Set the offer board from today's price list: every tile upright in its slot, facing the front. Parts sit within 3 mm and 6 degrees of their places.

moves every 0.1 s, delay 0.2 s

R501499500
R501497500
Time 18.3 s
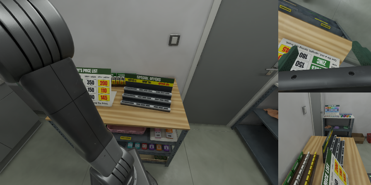C541 R388584353500600500408500461110e457511292

R501490500e500491500
R501481499e500482500
R501476499e500478500
R501477499e500479500
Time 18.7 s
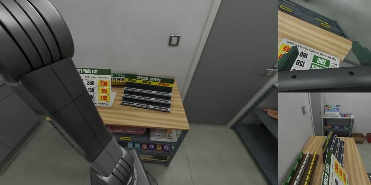C541 R388583353500600500408500461110e457512292

R501481500e500480500
R501488500e499483500
hold
hold
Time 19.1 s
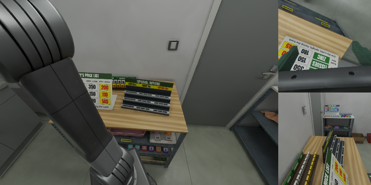C541 R388583353500600500408500461110e457512292

hold
hold
hold
B500499497
B502496488
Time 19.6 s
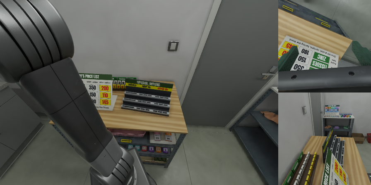C541 R388584353500600500408500461110e456511293

B504492473
B506489459
B508485448
B510482439
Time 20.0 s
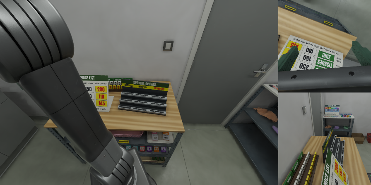C541 R388584353500600500408500461110e457511293

B510480432
B510480429
B510480430
B509481435
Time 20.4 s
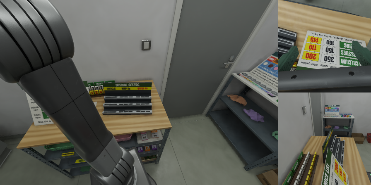C541 R388584353500600500408500461110e455511291

B508483442
B507486452
B506490464
B504494478
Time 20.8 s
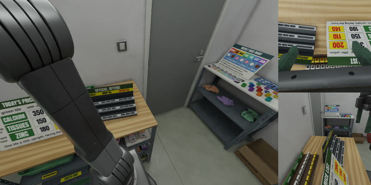C541 R388584353500600500408500461110e455511291

hold
hold
hold
hold
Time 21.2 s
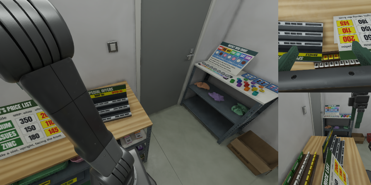C541 R388584353500600500408500461110e456511292

hold
R500503506500499500460
R498507513500497500460
R496514526500494500460
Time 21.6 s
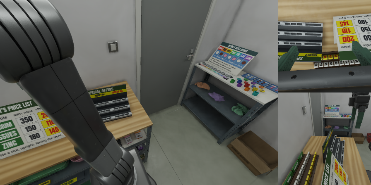C541 R388584353500600500408500461110e456511293

R494520537500491500460
R492524545500489500460
R491526548500488500476
R492526547501489500500
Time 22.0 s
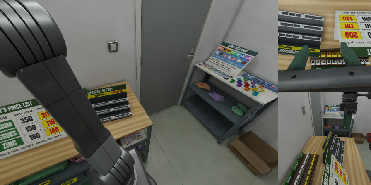C541 R385591366500600500413500451053e449513299

R493524544501489501500
R494520537501491501500
R496515529501493500500
R497510519501495500500
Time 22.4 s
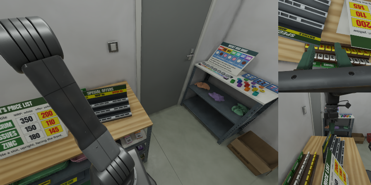C541 R382603387500600499422500437040e438521314

R499506511500497500500
hold
R501500500
hold
